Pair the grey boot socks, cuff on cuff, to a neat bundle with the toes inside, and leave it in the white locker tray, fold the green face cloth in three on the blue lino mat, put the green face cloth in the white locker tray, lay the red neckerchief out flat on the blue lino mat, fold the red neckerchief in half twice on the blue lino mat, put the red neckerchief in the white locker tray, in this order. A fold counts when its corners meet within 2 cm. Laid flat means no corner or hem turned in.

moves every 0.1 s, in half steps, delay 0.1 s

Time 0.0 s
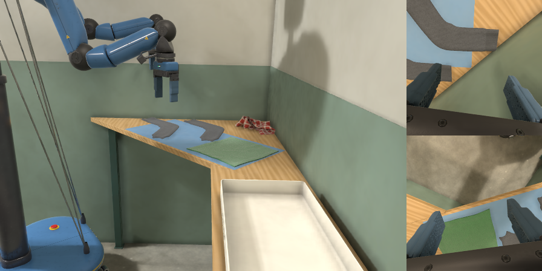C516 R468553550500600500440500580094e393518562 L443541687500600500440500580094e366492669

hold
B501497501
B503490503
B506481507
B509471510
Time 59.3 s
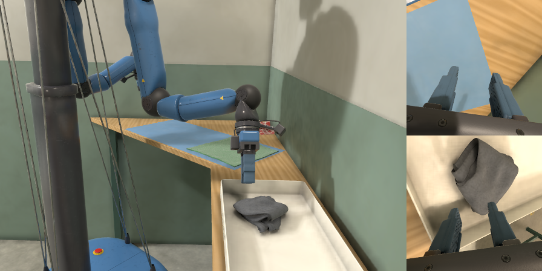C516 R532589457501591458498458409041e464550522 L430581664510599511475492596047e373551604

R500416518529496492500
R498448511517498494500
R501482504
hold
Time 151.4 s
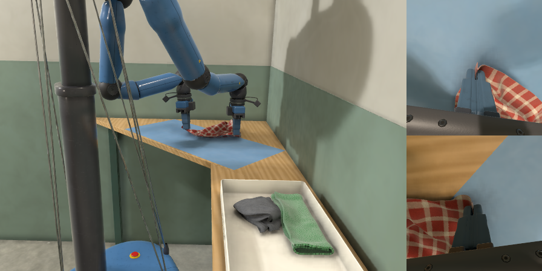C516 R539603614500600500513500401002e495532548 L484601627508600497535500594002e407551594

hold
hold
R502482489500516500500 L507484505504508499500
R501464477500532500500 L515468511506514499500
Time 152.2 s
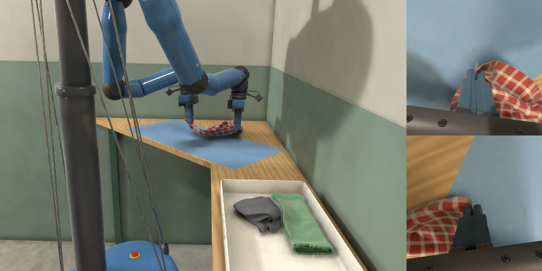C516 R540595609500600500487500401002e493535543 L487594629510600500545495589002e411551596

R505462474500536500500 L518464515506514499500
R505462474500536500500 L519464514505514497500
R505458476498536500500 L519460514507516496500
R508452482500534500500 L522454516509514496500
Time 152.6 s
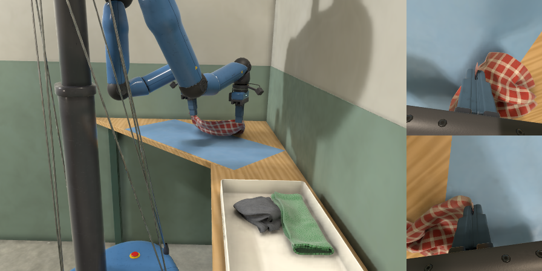C516 R541585602500600500457500410002e492538540 L492585633513599505556489582002e415552598

R512440491509528494500 L527442521512512491500
R516432499518520488500 L530434524517510484500
R519424504521516485500 L533424528520510481500
R522420507521514483500 L535418529522510479500
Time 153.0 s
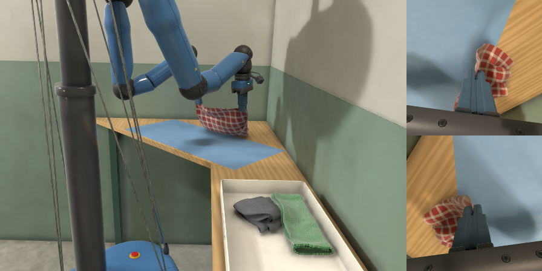C516 R544571601507599509441511420002e492539537 L498572638522596514562475575002e420552600

R523418509521514483500 L537418529522508479500
R525418511521516483500 L537420531522508481500
R528420514521514483500 L538418533522508481500
R531422520519512484500 L540420534520508481500
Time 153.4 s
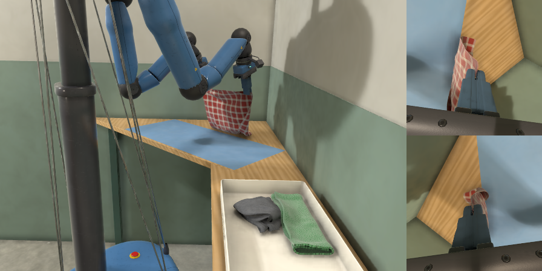C516 R549555603520596521435529429002e493539537 L505555644536590526561456566002e426551603

R535424529515508486500 L541424538519504484500
R539424537512502487500 L542426540518498488500
R544426542510500488500 L544426542516496490500
R542432540508500490500 L542432540514498491500
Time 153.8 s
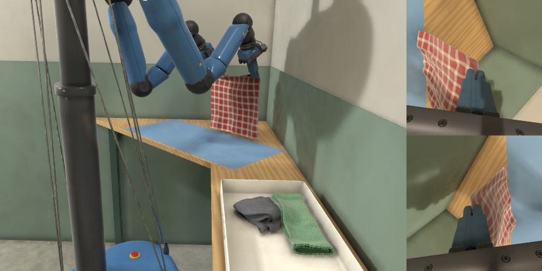C516 R557536610532589532436545438002e497534542 L515536653548579539556439556002e436549608

R526458525505502493500 L526458525509500494500
L508486508503500497500
R498498498502500500500
hold
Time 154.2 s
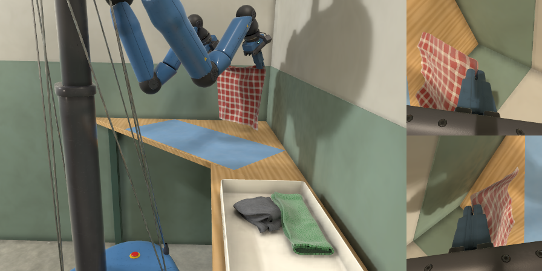C516 R562529614536587534438550440002e502529547 L520529658550575543554434552002e445547611

hold
hold
hold
R500500502
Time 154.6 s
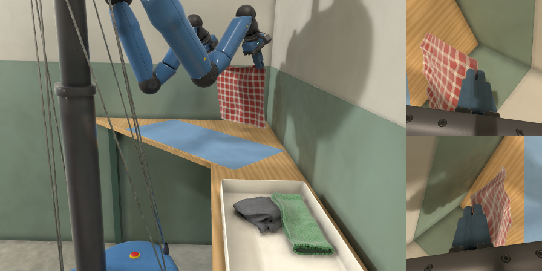C516 R562529614536587535438550440002e502529547 L520529658550575543553434552002e445547611

R500500500 L500500498
hold
hold
hold
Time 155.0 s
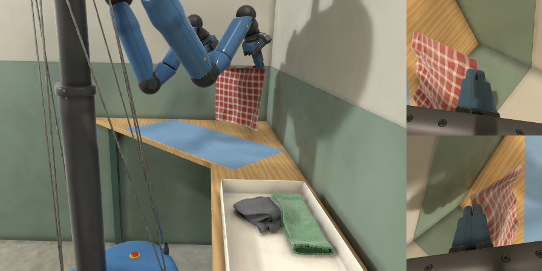C516 R562529614536587535438550440002e502529547 L520529657550575543553434552002e444547611

hold
hold
hold
hold
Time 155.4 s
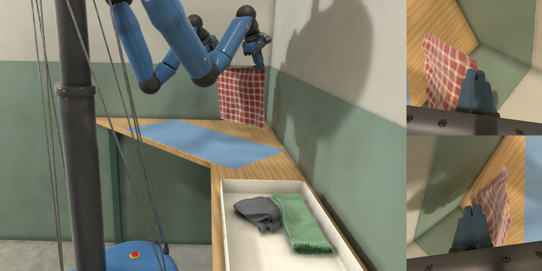C516 R562529614536587535437550440002e502529547 L520529657550575543553434552002e444547611

hold
hold
hold
hold
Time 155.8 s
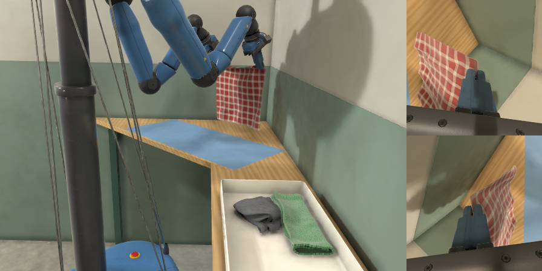C516 R562529614536587535438550440002e502529547 L520529657550575543553434552002e444547611

hold
hold
hold
hold
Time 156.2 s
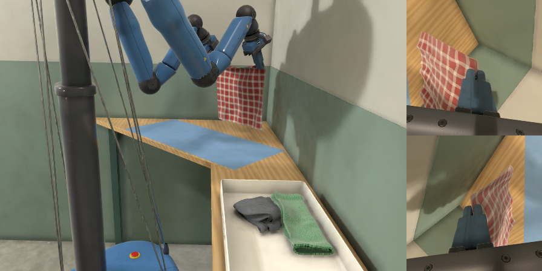C516 R562529614536587535438550440002e502529547 L520529657550575543553434552002e444547611

hold
hold
hold
hold
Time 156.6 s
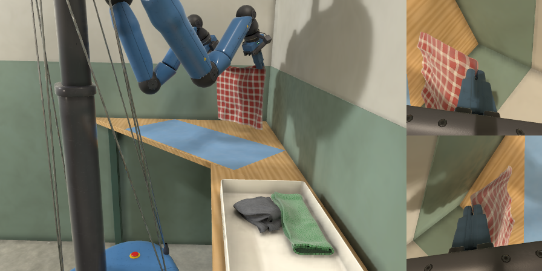C516 R562529614536587535438550440002e502529547 L520529657550575543553434552002e444547611

hold
hold
hold
hold
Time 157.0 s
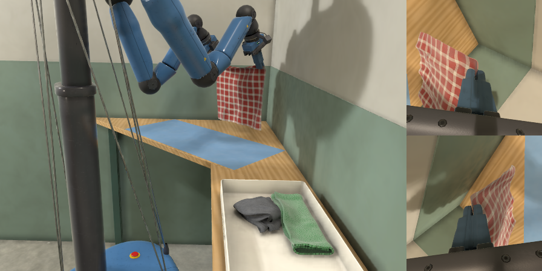C516 R562529614536587535438550440002e502529547 L520529657550575543553434552002e444547611

hold
hold
hold
hold
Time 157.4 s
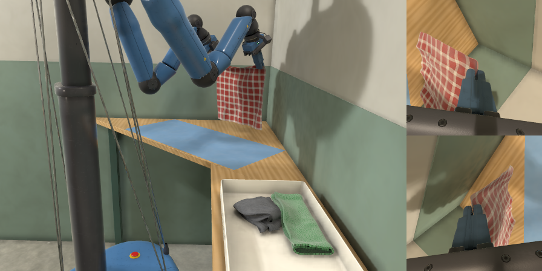C516 R562529614536587535438550440002e502529547 L520529657550575543553434552002e444547611

hold
hold
R495526495498500500500 L494526493495500507500
R487550488 L487552488490498512500
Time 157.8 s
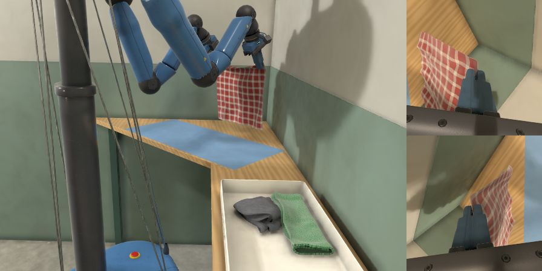C516 R562529614536587535438550440002e502529547 L520530657550575543554434553002e444547611

R484560483498500502500 L484560485489498515500
R481558480497500503500 L479558480489498515500
R474558473497500505500 L472556473489500515500
R464556467495500505500 L464554465490500512500
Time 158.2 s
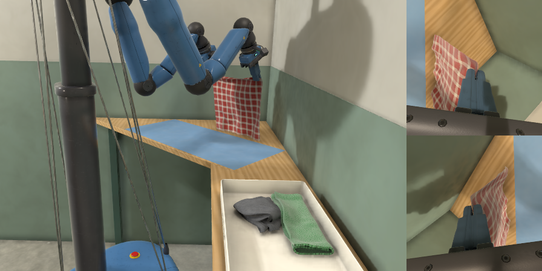C516 R558543610534588532437547438002e497535541 L516543654540584537560445558002e440549609

R456554456493500506500 L456554456490500510500
R448552450493500508500 L450554450490500510500
R445552446493500508500 L446552448490500510500
R445554446493500508500 L445552446492500510500
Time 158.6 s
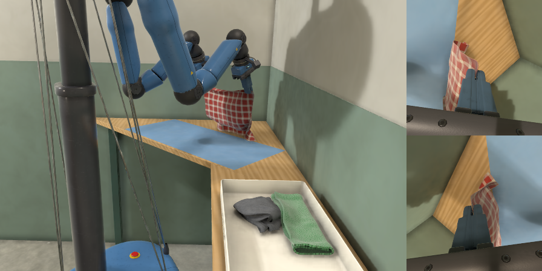C516 R548555600529591529434541437002e489542532 L506555644533589530564455562002e429551604

R446556448495500505500 L448554448494500510500
R448558450495500505500 L448558450493500508500
R448558450495500505500 L448558450493500506500
R448556450 L448556450495500505500
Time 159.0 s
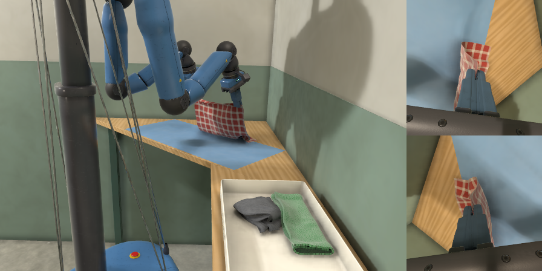C516 R536568589526593525433536435002e478548520 L494568632527593526567462564002e413551598

R448556450497500503500 L448558450495500505500
R448558450495500505500 L448558450495500505500
R450556451495500505500 L450556451495500505500
R456554456497500505500 L456552456495500505500
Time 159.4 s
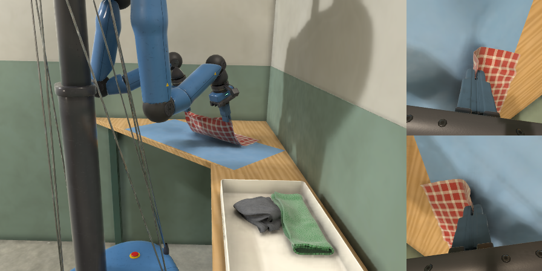C516 R525580578523595522432532434002e467551506 L483581621524594523568467566002e395549595

R461550462495500505500 L461550462495500505500
R464548465495500505500 L464548465495500505500
R466546468495500505500 L466546467495500505500
R468546468495500505500 L468546468493500506500
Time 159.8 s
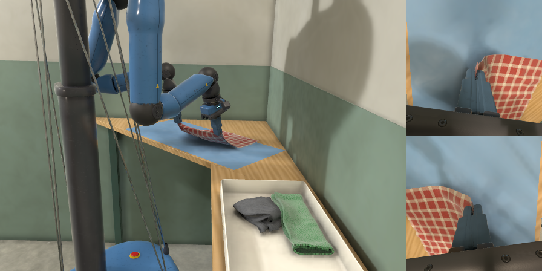C516 R517590570520596519431528433002e459551496 L475590614520596520569471567002e384545598

R468544468495500505500 L469544470493500506500
R469544470495500505500 L469544470493500506500
R469544470493500506500 L468544468495500505500
R469542472495500505524 L471540472495500505524
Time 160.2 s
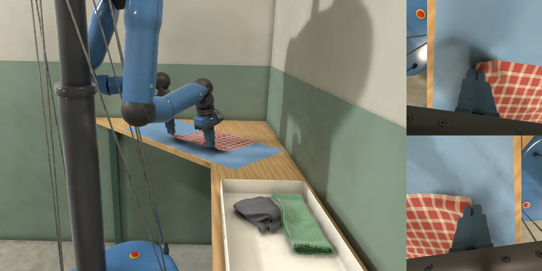C516 R509602563516598515430522432002e454550489 L467602606516598515570478568002e379543601

R482526482 L480524484
R494508493498500502500 L492508493
hold
hold
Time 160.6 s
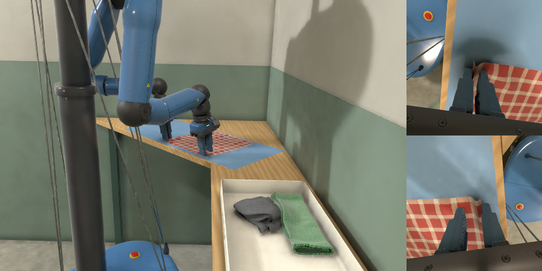C516 R506606559514598513429519432026e452550486 L464606603514598514570480568017e377541605

hold
R498498500498500500500 L500498500498500502500
R492492493490500510500 L494494493488500511500
R487488487480500521500 L487490487478500521500
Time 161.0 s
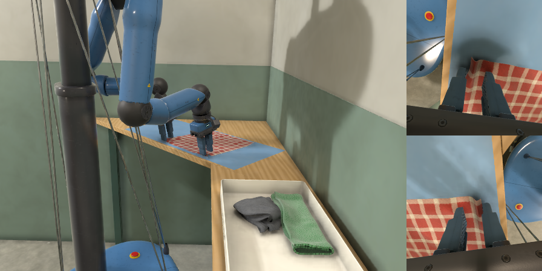C516 R505606559512599511429517431026e453550486 L464606602512599512571483569026e377542604

R484490485475500526500 L484490485475500526500
R484496485475500526500 L484496485477500524500
R482512483485500516500 L482512482487500515500
R479528480 L479526480495500505500
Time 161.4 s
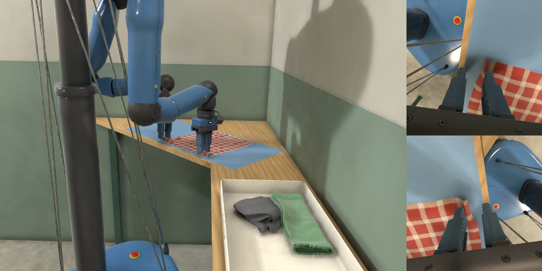C516 R502605556495600495428492431026e458551494 L460605599495600495571507570026e383544597

R484522485 L483522487
R495500495 L495502497
R505474503503500497500 L503474503503500497500
R510448510507500494500 L510448508507500494500
